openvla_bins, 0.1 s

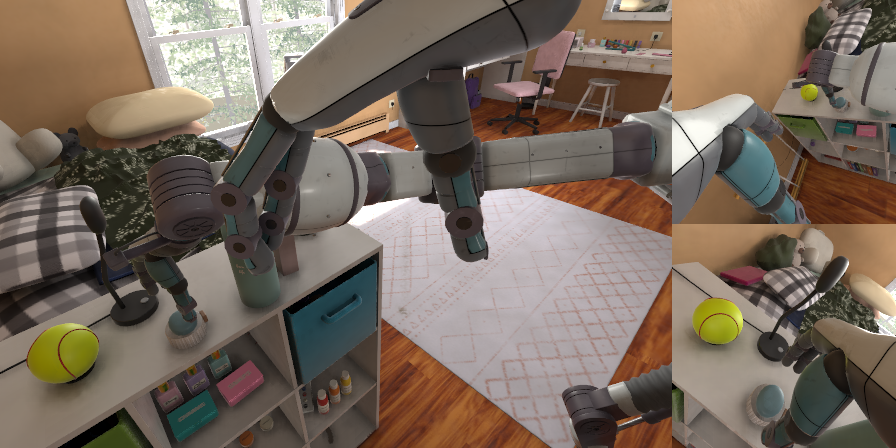R -286 127 608, 2 85 53, -77 -33 55, 88, tips 21 4 153, 30 112 155, 6 112 154. L 20 10 244, 6 83 56, 99 1 -11, 119, tips 21 14 152, 30 -130 154, 6 -130 154. Camera 540, -6 -83 -56

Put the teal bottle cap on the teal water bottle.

128 132 131 131 129 128 189 128 128 128 128 128 128 128 128 128 128 128 128 128 128 128 255 128 128 128 128 128 128 128 128 128
